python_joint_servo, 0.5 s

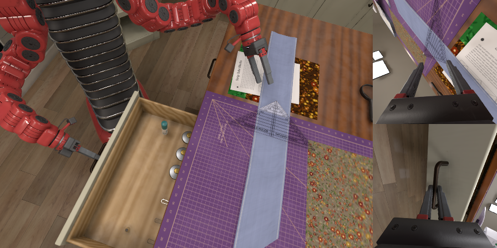R joints 15 1 30 30 91 -22 57, 548 -151 49, 53 54 -66, 46 46 76, 11. L joints 34 14 28 28 76 -30 79, 611 486 272, 78 10 -61, -62 13 -77, 60. Torso joints 616. Camera 867 -2 848, -35 25 -90, 46 89 7
right.servo_j([0.264, 0.025, 0.520, 0.528, 1.594, -0.389, 0.989])
right.gripper.move(0.011)
left.servo_j([0.599, 0.251, 0.489, 0.485, 1.328, -0.521, 1.380])
left.gripper.move(0.060)
torso.move(0.616)

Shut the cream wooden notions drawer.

right.servo_j([-0.046, 0.054, 0.493, 0.482, 1.424, -0.372, 1.126])
right.gripper.move(0.000)
left.servo_j([0.728, 0.282, 0.450, 0.511, 1.407, -0.563, 1.442])
torso.move(0.617)
